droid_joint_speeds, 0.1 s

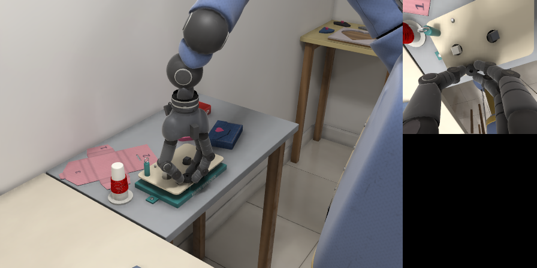R joints 139 1 -119 124 -41 27 -34, 500 138 61, 0 -1 -100, -42 -91 0, 14, tips 0 -19 176, 15 18 178, -15 17 178. Torso joints 443. Camera -22 822 653, 50 -71 -49, -82 -58 1

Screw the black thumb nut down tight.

[-0.09, 0.05, 0.07, 0.00, -0.12, -0.02, 1.82, 1.00, 0.000, 0.000, 0.000, 0.000, 0.000, 0.000, 0.000, 0.000, 0.000, 0.002]
